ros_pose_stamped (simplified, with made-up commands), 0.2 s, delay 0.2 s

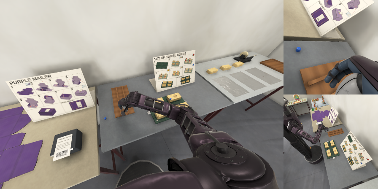R 484 -29 102, -1 0 -100, 86 50 -1, 24, tips 12 21 104, 20 58 105, 5 58 105, -8 34 55, -18 33 50. Base. Camera 125 -28 645, 62 -22 -76, -33 -94 0
pose: {position: {x: 0.4837, y: -0.0294, z: 0.1020}, orientation: {x: -0.499, y: -0.867, z: 0.002, w: 0.002}}
gripper: {position: 0.0244}
thumb: {thumb_x: 0.0122, thumb_y: 0.0208, thumb_z: 0.1038}
index: {index_x: 0.0199, index_y: 0.0580, index_z: 0.1050}
middle: {middle_x: 0.0055, middle_y: 0.0577, middle_z: 0.1050}
ring: {ring_x: -0.0079, ring_y: 0.0337, ring_z: 0.0553}
little: {little_x: -0.0176, little_y: 0.0331, little_z: 0.0495}
base: {forward: 0.0000, left: 0.0000, turn_left: 0.000}

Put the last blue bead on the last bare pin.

pose: {position: {x: 0.5087, y: 0.0646, z: 0.0953}, orientation: {x: -0.410, y: -0.912, z: 0.000, w: 0.000}}
gripper: {position: 0.0247}
thumb: {thumb_x: 0.0123, thumb_y: 0.0206, thumb_z: 0.1038}
index: {index_x: 0.0198, index_y: 0.0580, index_z: 0.1050}
middle: {middle_x: 0.0058, middle_y: 0.0573, middle_z: 0.1050}
ring: {ring_x: -0.0079, ring_y: 0.0336, ring_z: 0.0553}
little: {little_x: -0.0174, little_y: 0.0331, little_z: 0.0496}
